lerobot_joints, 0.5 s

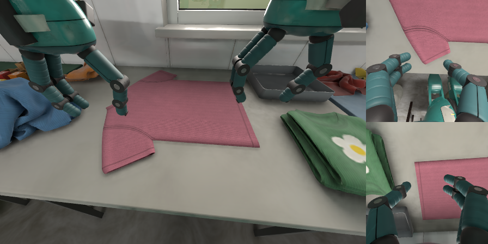R joints 88 55 -78 116 88 -81 -10, 393 -120 916, 0 1 -100, 1 100 1, 63, tips 0 -40 146, 12 40 147, -12 40 147. L joints 76 64 -70 129 -98 85 -9, 345 170 902, 0 0 -100, -1 -100 0, 63, tips 0 41 146, 12 -39 147, -12 -39 147. Torso joints 478. Base. Head 5 45. Camera 189 7 1033, 70 6 -71, 9 -100 0
{"right_j1.pos": 88.1, "right_j2.pos": 55.4, "right_j3.pos": -77.7, "right_j4.pos": 116.0, "right_j5.pos": 87.9, "right_j6.pos": -81.5, "right_j7.pos": -10.3, "right_grip.pos": 50, "right_thumb_x.pos": 0.0, "right_thumb_y.pos": -40.3, "right_thumb_z.pos": 145.6, "right_index_x.pos": 11.5, "right_index_y.pos": 40.0, "right_index_z.pos": 146.6, "right_middle_x.pos": -11.5, "right_middle_y.pos": 40.0, "right_middle_z.pos": 146.6, "left_j1.pos": 76.5, "left_j2.pos": 63.8, "left_j3.pos": -69.7, "left_j4.pos": 128.5, "left_j5.pos": -97.5, "left_j6.pos": 85.4, "left_j7.pos": -9.4, "left_grip.pos": 50, "left_thumb_x.pos": 0.0, "left_thumb_y.pos": 41.0, "left_thumb_z.pos": 145.6, "left_index_x.pos": 11.5, "left_index_y.pos": -38.8, "left_index_z.pos": 146.6, "left_middle_x.pos": -11.5, "left_middle_y.pos": -38.8, "left_middle_z.pos": 146.6, "t1.pos": 477.7, "forward.pos": 0.0, "left.pos": 0.0, "turn_left.pos": 0.0, "pan.pos": 5.1, "tilt.pos": 45.0}

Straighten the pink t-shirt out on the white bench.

{"right_j1.pos": 83.3, "right_j2.pos": 54.0, "right_j3.pos": -80.6, "right_j4.pos": 115.8, "right_j5.pos": 81.6, "right_j6.pos": -77.9, "right_j7.pos": -9.6, "right_grip.pos": 37, "right_thumb_x.pos": 0.0, "right_thumb_y.pos": -32.3, "right_thumb_z.pos": 145.6, "right_index_x.pos": 11.5, "right_index_y.pos": 32.1, "right_index_z.pos": 146.6, "right_middle_x.pos": -11.5, "right_middle_y.pos": 32.1, "right_middle_z.pos": 146.6, "left_j1.pos": 73.7, "left_j2.pos": 59.5, "left_j3.pos": -74.3, "left_j4.pos": 131.3, "left_j5.pos": -104.7, "left_j6.pos": 83.7, "left_j7.pos": -3.1, "left_grip.pos": 37, "left_thumb_x.pos": 0.0, "left_thumb_y.pos": 33.2, "left_thumb_z.pos": 145.6, "left_index_x.pos": 11.5, "left_index_y.pos": -31.0, "left_index_z.pos": 146.6, "left_middle_x.pos": -11.5, "left_middle_y.pos": -31.0, "left_middle_z.pos": 146.6, "t1.pos": 478.0, "forward.pos": -0.2, "left.pos": 0.2, "turn_left.pos": 0.0, "pan.pos": 5.0, "tilt.pos": 45.0}
